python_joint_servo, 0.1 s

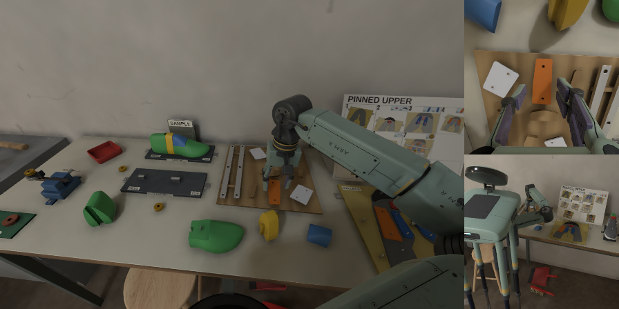R joints 81 102 -77 115 -74 97 -138, 621 -162 58, 0 -1 -100, 12 99 -1, 55. Torso joints 570. Base. Camera 242 -4 490, 77 -3 -63, -4 -100 0
arm.servo_j([1.421, 1.783, -1.339, 2.004, -1.286, 1.691, -2.401])
arm.gripper.move(0.055)
torso.move(0.570)
base.move(0.000, 0.000, 0.000)

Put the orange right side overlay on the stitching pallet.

arm.servo_j([1.421, 1.770, -1.351, 2.014, -1.300, 1.680, -2.403])
